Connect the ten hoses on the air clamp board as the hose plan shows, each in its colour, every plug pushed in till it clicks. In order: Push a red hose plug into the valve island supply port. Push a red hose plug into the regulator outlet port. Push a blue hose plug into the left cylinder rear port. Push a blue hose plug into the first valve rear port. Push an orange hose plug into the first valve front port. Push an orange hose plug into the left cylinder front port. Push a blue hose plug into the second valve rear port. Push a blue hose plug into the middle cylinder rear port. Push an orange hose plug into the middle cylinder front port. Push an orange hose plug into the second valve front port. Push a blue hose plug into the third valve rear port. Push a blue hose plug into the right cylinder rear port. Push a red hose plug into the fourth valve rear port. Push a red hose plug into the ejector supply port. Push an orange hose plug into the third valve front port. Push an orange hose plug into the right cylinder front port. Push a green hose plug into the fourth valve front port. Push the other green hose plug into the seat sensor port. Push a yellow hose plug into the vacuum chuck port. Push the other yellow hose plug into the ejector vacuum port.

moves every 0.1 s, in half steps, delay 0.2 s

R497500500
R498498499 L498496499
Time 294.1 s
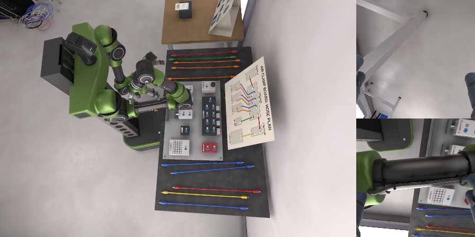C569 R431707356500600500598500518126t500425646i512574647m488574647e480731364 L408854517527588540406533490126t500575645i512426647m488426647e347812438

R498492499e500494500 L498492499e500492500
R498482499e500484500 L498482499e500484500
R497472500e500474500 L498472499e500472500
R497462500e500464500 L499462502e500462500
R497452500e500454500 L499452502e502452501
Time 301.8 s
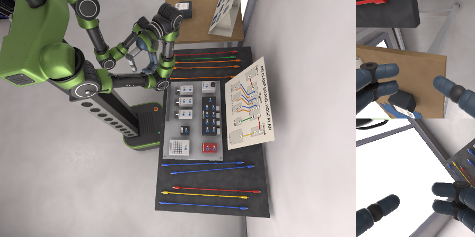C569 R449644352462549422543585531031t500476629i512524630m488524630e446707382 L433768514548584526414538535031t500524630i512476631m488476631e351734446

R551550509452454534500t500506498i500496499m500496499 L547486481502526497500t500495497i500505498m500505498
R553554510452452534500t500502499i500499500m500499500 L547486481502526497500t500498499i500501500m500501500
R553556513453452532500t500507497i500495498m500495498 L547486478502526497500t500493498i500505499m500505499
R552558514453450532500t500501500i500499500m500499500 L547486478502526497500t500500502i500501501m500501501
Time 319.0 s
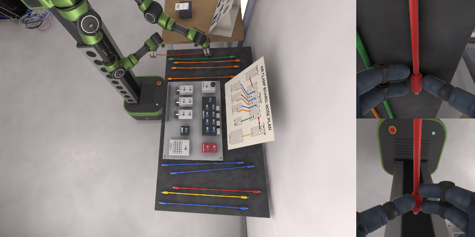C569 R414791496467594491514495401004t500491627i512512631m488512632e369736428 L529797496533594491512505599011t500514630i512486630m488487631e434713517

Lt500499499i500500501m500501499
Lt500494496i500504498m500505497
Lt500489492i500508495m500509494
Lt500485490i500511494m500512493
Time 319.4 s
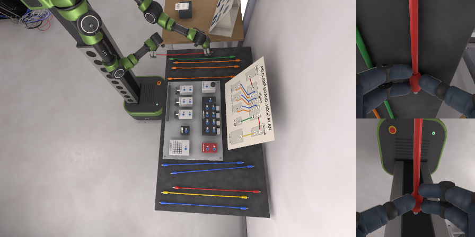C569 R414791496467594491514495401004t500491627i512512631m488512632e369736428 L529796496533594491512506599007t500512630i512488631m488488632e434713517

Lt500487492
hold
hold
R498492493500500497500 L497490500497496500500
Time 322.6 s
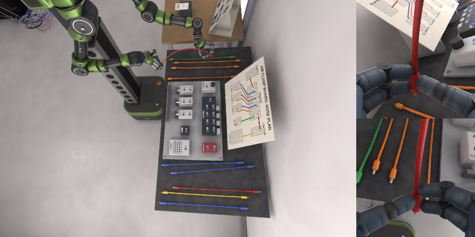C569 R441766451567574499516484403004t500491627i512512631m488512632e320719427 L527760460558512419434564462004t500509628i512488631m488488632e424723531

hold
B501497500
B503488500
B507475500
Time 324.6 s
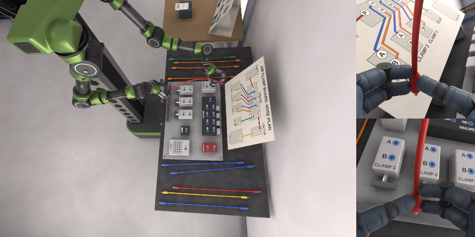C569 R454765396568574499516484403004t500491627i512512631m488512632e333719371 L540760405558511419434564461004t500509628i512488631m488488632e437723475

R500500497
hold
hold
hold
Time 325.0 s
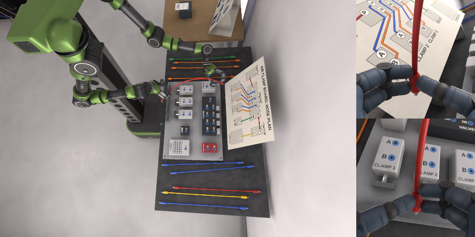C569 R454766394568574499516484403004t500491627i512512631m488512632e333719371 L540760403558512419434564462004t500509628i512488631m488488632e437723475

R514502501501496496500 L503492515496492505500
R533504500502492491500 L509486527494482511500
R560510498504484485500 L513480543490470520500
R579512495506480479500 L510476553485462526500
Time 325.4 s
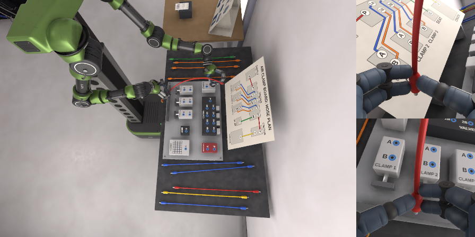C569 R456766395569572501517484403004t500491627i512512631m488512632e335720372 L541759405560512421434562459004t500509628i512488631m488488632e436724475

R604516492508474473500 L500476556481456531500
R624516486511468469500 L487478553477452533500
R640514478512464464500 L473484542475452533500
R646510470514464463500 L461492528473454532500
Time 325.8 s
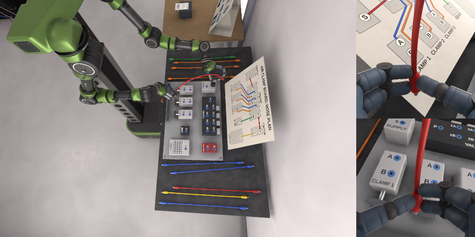C569 R469768395575565510526485405004t500491627i512512631m488512632e347727380 L542756413572516433435550442004t500509628i512488631m488488632e428728478

R650504466514464463500 L447502510473460529500
R650500461514462465500 L435512496475464526500m500510494
R650494461515460467500 L423524486477468520500
R646488463516460469500 L414534477481472515500
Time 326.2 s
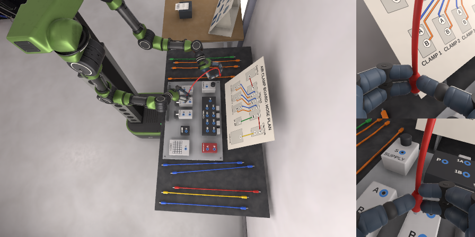C569 R492770391583547530542485410004t500491627i512512631m488512632e373735379 L537755417584522450445529422004t500509628i512488631m488488632e414733480

R629488470515466474500 L417546474484478511500
R606490480513470483500t500509495i500492496 L427550474488484506500
R572502492508480489500t500508496i500493496 L446550482
R544508498505486494500t500507496 L463544489496494499500
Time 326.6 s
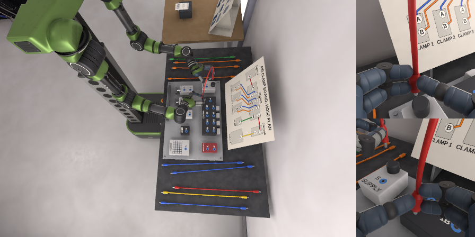C569 R517768386580529553558485420004t500491627i512512631m488512632e402735370 L523762413589525461456515411004t500509628i512488631m488488632e401735482

R519510502 L478530496
hold
R500502503
hold
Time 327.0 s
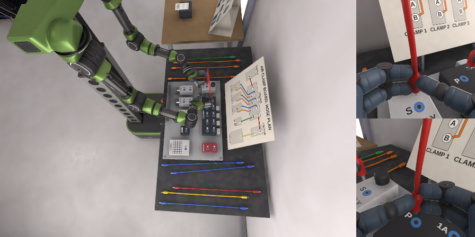C569 R522769385577525559563485424004t500491628i512512631m488512632e411733367 L519768412590524463459514410004t500509628i512488631m488488632e398736483

hold
hold
hold
hold
R499498502
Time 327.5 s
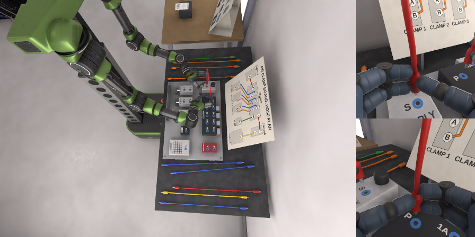C569 R523769386577525558563485424004t500491628i512512631m488512632e411733367 L519768412590524463459514410004t500509628i512488631m488488632e398736483

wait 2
R500504500 L497502500
R500508500 L497508500
R500514500500500503500 L498514499502502501500
R498518499 L498518499
R498518499 L498518499
R498518499 L498516499
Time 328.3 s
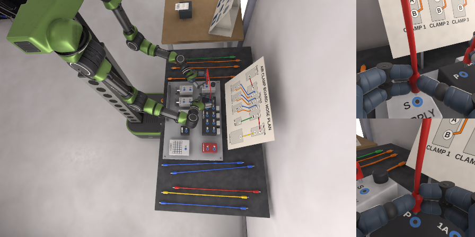C569 R523772385577526559563486424004t500491628i512512631m488512632e412732367 L519771412589525462458514410004t500509628i512488631m488488632e399736483

R498514499 L497514500
R497514500 L497514500
R497512500 L499512502
R499512502 L499512502
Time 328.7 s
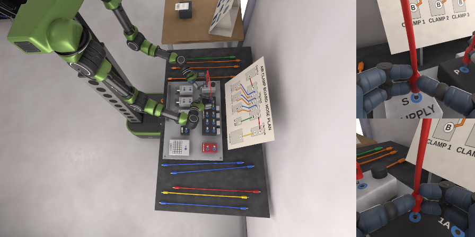C569 R523775385577526559563486424004t500491628i512512631m488512632e413732366 L519773411589525462458514410004t500509628i512488631m488488632e399736482

R499512502 L499512502
R499512502 L499512502
R499512502 L499512502
R499514502t500508495 L499514502
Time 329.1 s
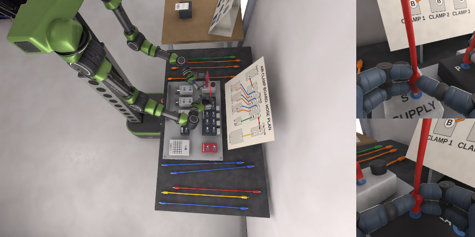C569 R523776385577526559563486424004t500491628i512512631m488512632e414732366 L519775411589525462458514410004t500509628i512488631m488488632e400736482

R499516502t500509494i500492495m500489493 L499516502t500491495
R499516502t500510494i500491495m500488493 L497518500t500490494i500509495m500511493
R497518500t500511493i500490494 L497518500t500489493i500511494m500512493
R497520500 L499520502
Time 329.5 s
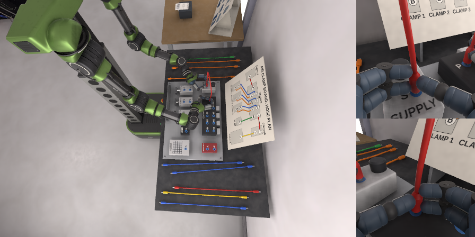C569 R523778385577526559563486424004t500491627i512512631m488512632e415731366 L519776411589525462458514410004t500509628i512488631m488488632e401735482

R499522502 L499522502m500512492
R499522502 L499524502t500489493
R499518502
hold
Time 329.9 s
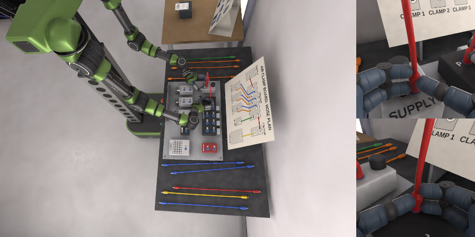C569 R523779385577525559563485424004t500491627i512512631m488512632e416731365 L519778411589524462458514410004t500509627i512488631m488488632e401735481

hold
hold
R499506502 L499506502
R499496502 L499496502
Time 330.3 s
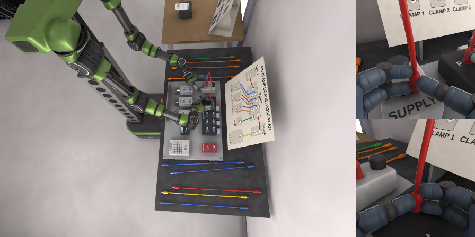C569 R523779385577525559563485424004t500491627i512512631m488512632e416731365 L519778411589524462458514410004t500509627i512488631m488488632e402735481

R499494502 L499494502
L499494502502500501500
hold
L496494502
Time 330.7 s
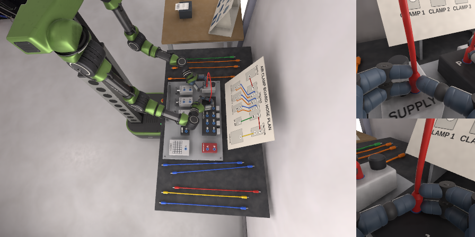C569 R523779385577527559563486424004t500491627i512512630m488512632e415732366 L519778411589526462458514410004t500509627i512488631m488488632e401736482

hold
hold
hold
hold
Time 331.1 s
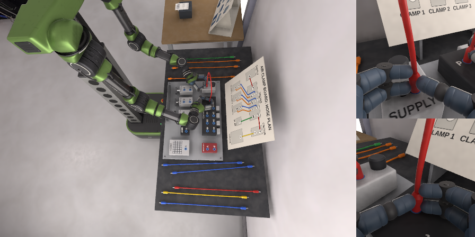C569 R523779385577526559563486424004t500491627i512512630m488512632e414732366 L519778411589526462458514410004t500509627i512488631m488488632e400736482

R499500502 L497498500
R499504502 L497502500
Rt500505496i500494496m500492494 L497504500t500494496i500506496m500508494
Rt500496500i500502499m500501497 Lt500504500i500498498m500499497
Rt500489502i500507500m500507498 Lt500511502i500493499m500493498
Rt500488503i500508500m500508499 Lt500512503i500492500m500492499
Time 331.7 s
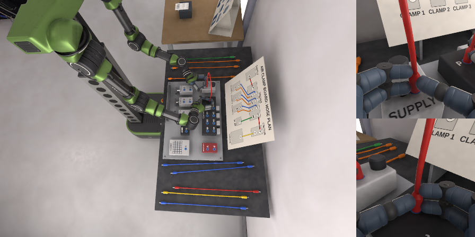C569 R523779385577526558563486424005t500490627i512512630m488512631e415731366 L519778411589525462458514410005t500510627i512487631m488488631e401735482

Rt500490503i500507501m500507501 Lt500509502
Rt500496501i500503501m500503501 Lt500504501
Lt500501500i500499500m500499500
R496498499t500501500 L495498504
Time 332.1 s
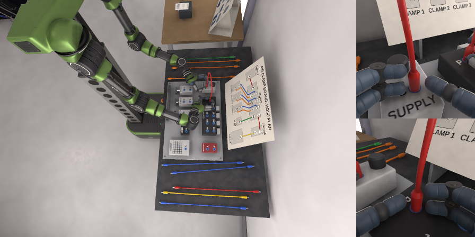C569 R523780385577526559563486424025t500478630i512520631m488520631e415731366 L519778411589526462458514410024t500521630i512480631m488480630e401735482

R487490487495496494500 L484494508499500502500
R477482477485492486500 L469490511496500505500
R470472467473486477500 L457486513496502509500
R467466467463482469500 L453482512494502511500
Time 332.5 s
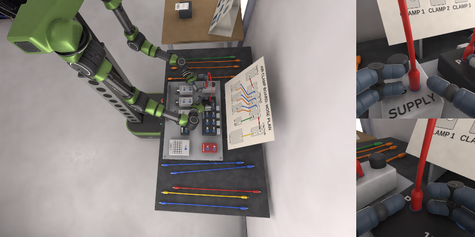C569 R522779384577526559564483425024t500479630i512520631m488520631e414732366 L517778412589526462458514410024t500521630i512480630m488480630e399736482

R470464467454478465500 L454482510495502514500
R470464470448474463500 L460484510493502515500
R473466472444472465500 L462484506493502520500
R471470475440470467500 L462486506493502520500
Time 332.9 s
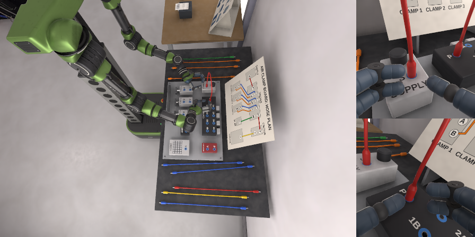C569 R517773378574526562566455439024t500479630i512520631m488520631e409733366 L510776413586531460456508410024t500521630i512480630m488480630e392736485

R471472475438470473500 L464486505493502522500
R471474478435470476500 L462486504493504522500
R471474478435470480500 L461488505493504525500
R473476479432472483500 L461488505494502528500
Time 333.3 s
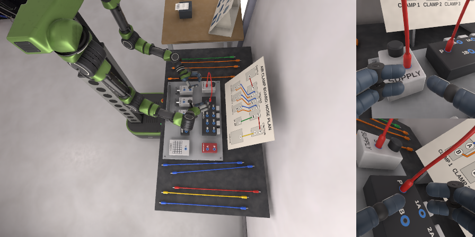C569 R513769374569535564563429470024t500479630i512520631m488520631e406734367 L504774414582540458455499411024t500521630i512480630m488480630e388736487

R476474482431476488500 L460490507494502531500
R480472487429480491500 L458492508495500534500
R484468495428490495500 L456494509496500538500
R490464507427500497500 L454496510497500540500
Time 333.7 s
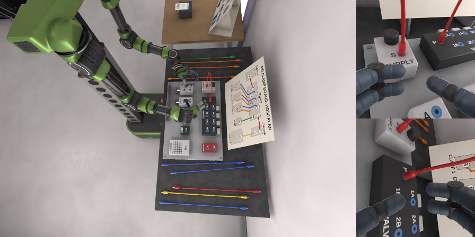C569 R508766371563555555559420512024t500479630i512520631m488520631e403735370 L497773415573552455455487412024t500521630i512480630m488480630e385736488

R499460532431518498500 L453500512500498543500
R505460556440532497500 L452502514502498544500
R506464578456544492500 L457506513501496541500
R505474589470548487500 L467506510500496536500
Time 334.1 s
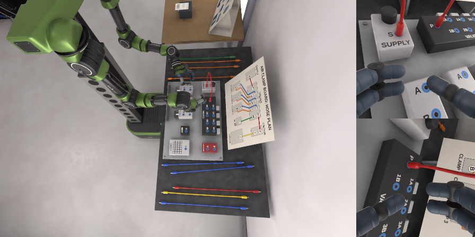C569 R508761373566569530560427534024t500479630i512520631m488520631e400735374 L490773416561566456459478411024t500521630i512480630m488480630e383736489

R498486584483546487500 L477508507502496527500
R495494572491538488500 L484506505501498518500
R494498548498524493500 L490504503502498511500
R495500526501512496500 L494500501501500506500
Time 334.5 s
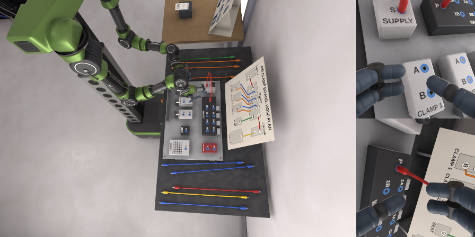C569 R509758387575566501563428528024t500479630i512520631m488520631e397735377 L485774418549576457465472411024t500521630i512480630m488480630e383736489

hold
hold
hold
hold
